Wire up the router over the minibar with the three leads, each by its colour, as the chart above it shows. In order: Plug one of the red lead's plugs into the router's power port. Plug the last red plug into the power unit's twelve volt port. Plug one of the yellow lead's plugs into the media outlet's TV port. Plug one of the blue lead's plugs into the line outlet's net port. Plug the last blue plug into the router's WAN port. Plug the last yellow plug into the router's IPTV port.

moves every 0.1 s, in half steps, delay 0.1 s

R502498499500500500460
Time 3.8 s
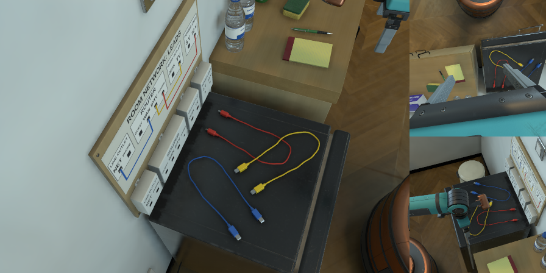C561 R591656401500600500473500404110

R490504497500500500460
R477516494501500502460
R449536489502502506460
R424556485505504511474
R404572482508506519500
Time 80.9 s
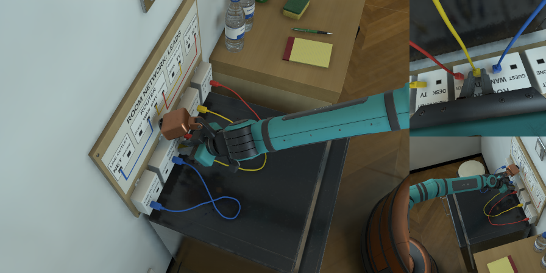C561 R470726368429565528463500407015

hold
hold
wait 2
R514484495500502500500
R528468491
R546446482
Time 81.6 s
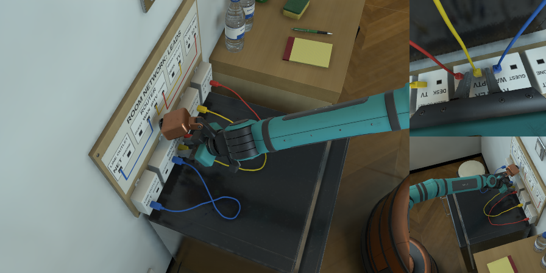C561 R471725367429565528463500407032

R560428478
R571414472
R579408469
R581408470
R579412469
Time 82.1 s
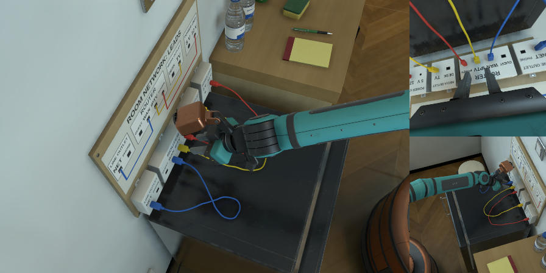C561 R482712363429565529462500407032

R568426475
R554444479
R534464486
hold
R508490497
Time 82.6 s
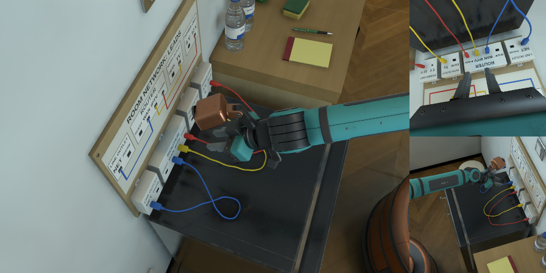C561 R493701358429565529462500407032

hold
hold
hold
hold
hold
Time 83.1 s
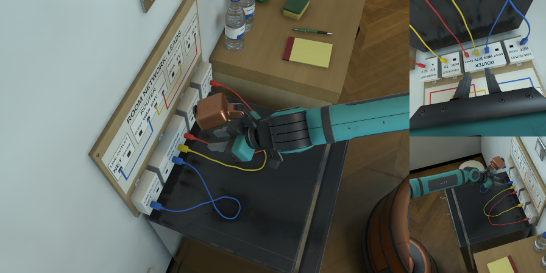C561 R493700358429565529462500407032

hold
hold
hold
hold
hold
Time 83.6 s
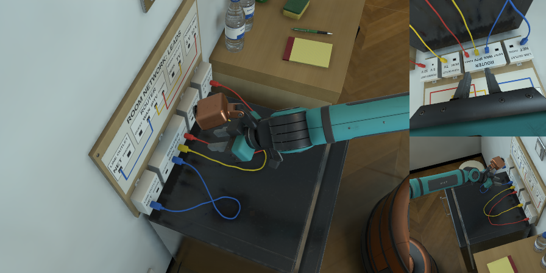C561 R493700358429565529462500407032

done
